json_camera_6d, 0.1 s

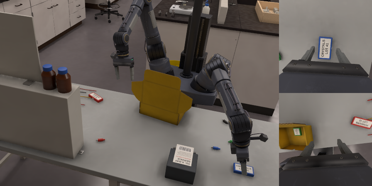R -82 -88 1516, 8 94 33, -91 -7 42, 80. L 455 315 1162, 25 86 44, -26 50 -82, 74. Base. Camera 893, 5 -85 -53
{"right": {"position": [-0.082, -0.088, 1.516], "rotation": [-0.418, 0.334, -0.845, -0.905, -0.075, 0.418], "gripper": 0.080}, "left": {"position": [0.455, 0.315, 1.162], "rotation": [0.933, -0.086, -0.351, -0.264, 0.500, -0.825], "gripper": 0.074}, "base": [0.000, 0.000, 0.000]}

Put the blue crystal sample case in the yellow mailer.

{"right": {"position": [-0.082, -0.088, 1.516], "rotation": [-0.418, 0.334, -0.845, -0.905, -0.075, 0.418], "gripper": 0.080}, "left": {"position": [0.455, 0.328, 1.170], "rotation": [0.932, -0.086, -0.351, -0.264, 0.501, -0.824], "gripper": 0.071}, "base": [0.000, 0.000, 0.000]}
